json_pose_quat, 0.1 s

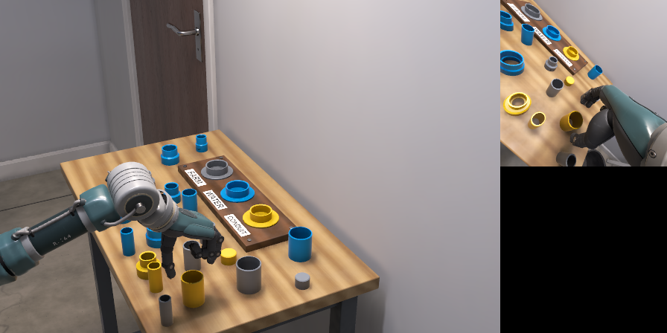R 361 -551 88, 0 0 -100, 100 0 0, 63, tips 15 8 124, 24 86 126, 6 86 125, -10 40 66, -21 39 60. Base. Camera -140 -1386 796, 54 70 -47, 79 -61 -1
{"arm": {"position": [0.361, -0.551, 0.088], "rotation": [0.001, -0.707, -0.708, 0.000], "gripper": 0.063, "thumb": [0.015, 0.008, 0.124], "index": [0.024, 0.086, 0.126], "middle": [0.006, 0.086, 0.125], "ring": [-0.010, 0.040, 0.066], "little": [-0.021, 0.039, 0.060]}, "base": [0.000, 0.000, 0.000]}

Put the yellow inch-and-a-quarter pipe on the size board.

{"arm": {"position": [0.362, -0.551, 0.086], "rotation": [0.000, -0.707, -0.708, 0.001], "gripper": 0.062, "thumb": [0.015, 0.010, 0.124], "index": [0.024, 0.085, 0.126], "middle": [0.006, 0.085, 0.125]}}
